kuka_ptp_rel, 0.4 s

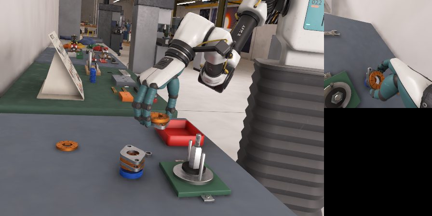R joints 23 21 93 0 -85 32, 531 -412 142, -1 0 -100, 82 -58 0, 51, tips 14 13 124, 24 79 126, 6 79 125, -10 43 56, -22 41 51. Torso joints 414. Base. Camera 1173 -292 333, -95 -17 -25, -20 97 11

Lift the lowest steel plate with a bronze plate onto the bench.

PTP_REL {A1 0.38, A2 2.72, A3 -7.48, A4 2.78, A5 7.13, A6 -0.56}
GRIP(36.7)
